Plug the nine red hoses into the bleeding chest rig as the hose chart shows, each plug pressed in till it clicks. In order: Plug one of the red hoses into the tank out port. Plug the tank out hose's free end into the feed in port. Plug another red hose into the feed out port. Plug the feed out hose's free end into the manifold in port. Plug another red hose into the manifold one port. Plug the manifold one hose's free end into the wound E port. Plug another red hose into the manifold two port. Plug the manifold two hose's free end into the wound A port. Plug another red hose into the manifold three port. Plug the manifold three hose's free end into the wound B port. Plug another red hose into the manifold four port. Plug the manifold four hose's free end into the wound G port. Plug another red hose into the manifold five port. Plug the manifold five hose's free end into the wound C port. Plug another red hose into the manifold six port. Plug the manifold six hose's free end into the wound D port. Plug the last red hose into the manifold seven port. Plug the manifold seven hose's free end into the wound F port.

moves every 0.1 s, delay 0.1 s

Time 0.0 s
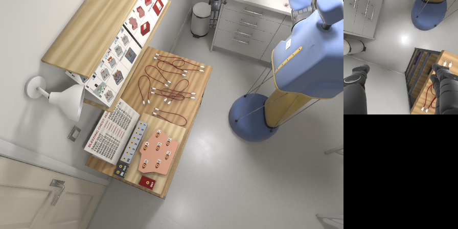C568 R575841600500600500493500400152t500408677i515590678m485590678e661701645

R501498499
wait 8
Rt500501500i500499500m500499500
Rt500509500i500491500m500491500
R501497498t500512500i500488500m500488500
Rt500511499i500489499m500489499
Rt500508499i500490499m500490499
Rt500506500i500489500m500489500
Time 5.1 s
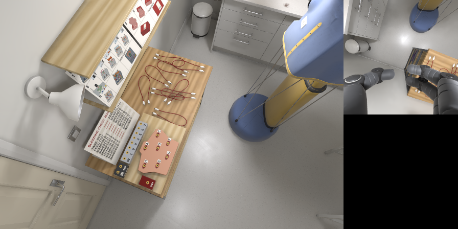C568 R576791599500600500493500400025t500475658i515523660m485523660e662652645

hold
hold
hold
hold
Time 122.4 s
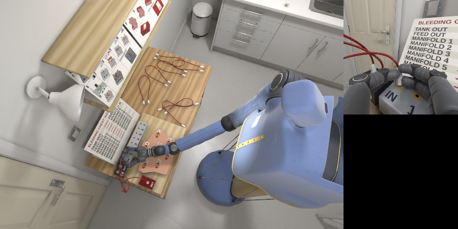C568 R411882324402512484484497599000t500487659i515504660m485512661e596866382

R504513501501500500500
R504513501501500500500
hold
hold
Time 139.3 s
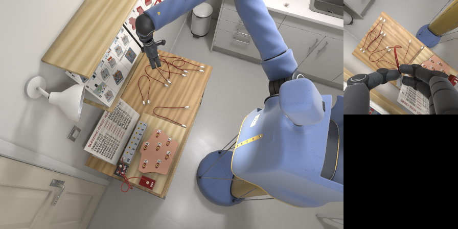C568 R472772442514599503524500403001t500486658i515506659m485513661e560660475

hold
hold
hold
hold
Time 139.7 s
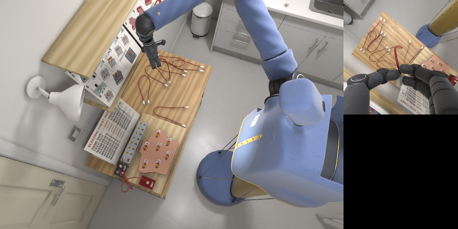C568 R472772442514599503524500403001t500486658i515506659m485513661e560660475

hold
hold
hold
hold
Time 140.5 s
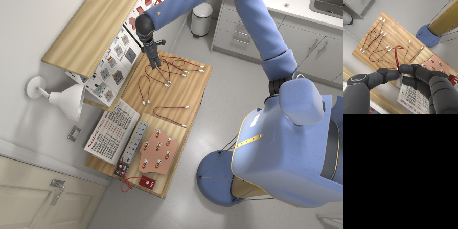C568 R472772442514599503524500403001t500486658i515506659m485513661e560660475

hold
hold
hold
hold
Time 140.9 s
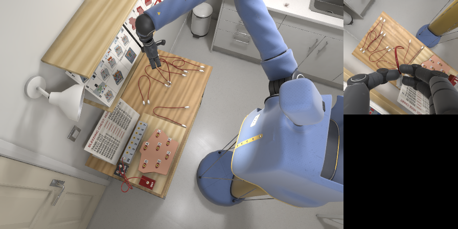C568 R472772442514599503524500403001t500486658i515505659m485513661e560660475

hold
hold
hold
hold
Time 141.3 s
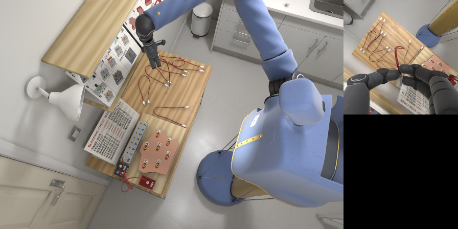C568 R472772442514599503524500403001t500486658i515506659m485513661e560660475

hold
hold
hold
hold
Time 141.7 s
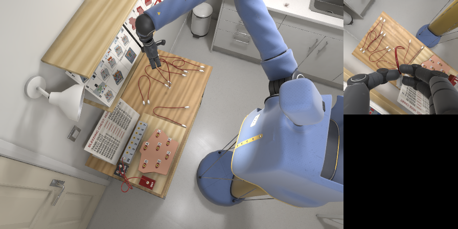C568 R472772442514599503524500403001t500486658i515506659m485513661e560660475

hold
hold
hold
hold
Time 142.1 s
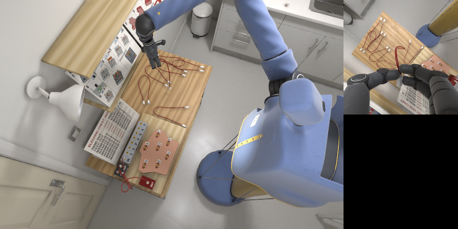C568 R472772442514599503524500403001t500486658i515506659m485513661e560660475

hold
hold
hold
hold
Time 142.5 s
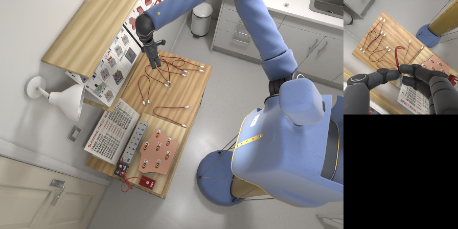C568 R472772442514599503524500403001t500486658i515506659m485513661e560660475

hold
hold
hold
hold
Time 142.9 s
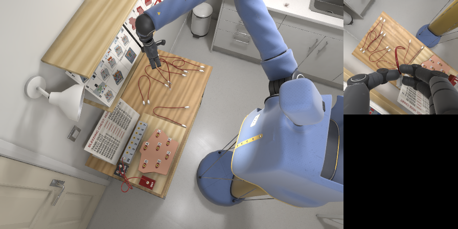C568 R472772442514599503524500403001t500486658i515506659m485513661e560660475

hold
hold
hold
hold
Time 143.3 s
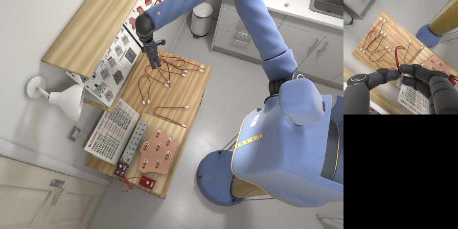C568 R472772442514599503524500403001t500486657i515506659m485513661e560660475

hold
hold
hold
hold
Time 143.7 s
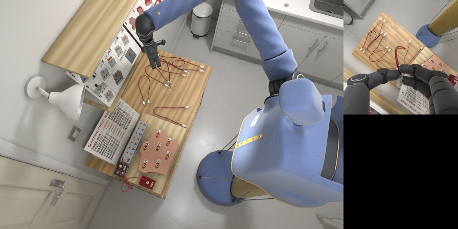C568 R472772442514599503524500403001t500486657i515506659m485513661e560660475

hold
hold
R501498497e498498498
R501498495e498494495
R501498492e497492492
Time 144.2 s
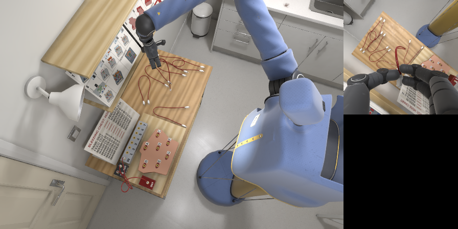C568 R472772442514599503524500403001t500486657i515506659m485513661e560660475

R501498489e497491490
R500495483e496488487
R500493478500501500500e495485484
R499490471500502501500e493487484
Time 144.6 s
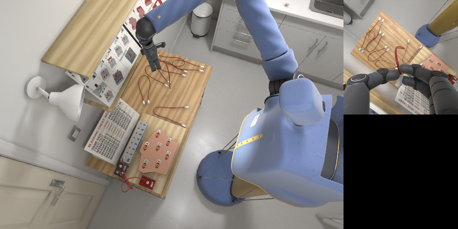C568 R472771436514599503523500403001t500486657i515506659m485513661e560654470

R499488467501503501500
R498486464501505501500
R496486462501508501500
R495489459501512502500e488500488
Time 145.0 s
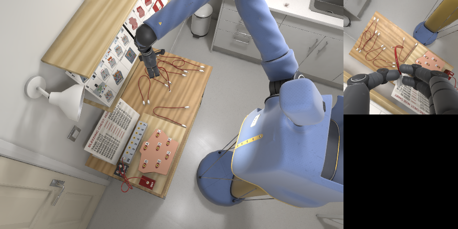C568 R471766422513599504517502401001t500486657i515506659m485513661e557649463

R495493456501515503500e488502490
R496498452500518504500e486507493
R496502449499519504500e483510494
R495505449499520504500e481514494
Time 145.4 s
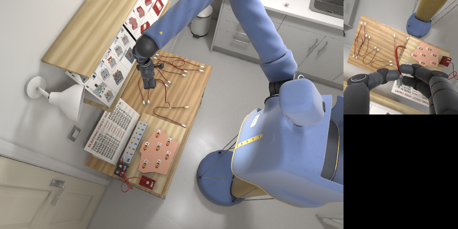C568 R469764405509600503496504400001t500486657i515506660m485513661e552649458

R495508448498521504500e480517495
R494510449496521503500e480519496
R492511450495521503500e479521496
R491514452495521502500e478524496
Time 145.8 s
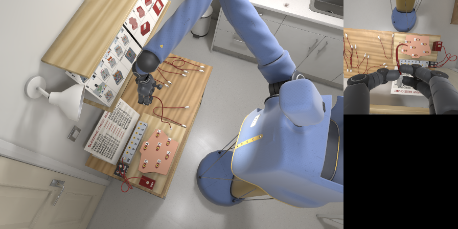C568 R466768383504600499465500406001t500486657i515506660m485513661e543654454

R489516454494521502500e477526495
R486518457494520501500e476528495
R483521460494520500500e475531494
R481523466494519499500e477532495
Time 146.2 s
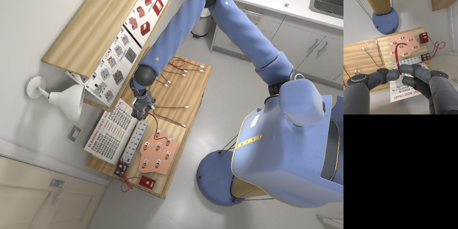C568 R461775363500600491438493422001t500486657i515506660m485513661e533664450

R481524471494518499500e477538497
R479525475494519499500e478543500
R478529477493520498500e480545501
R477530479491520499500e485545505
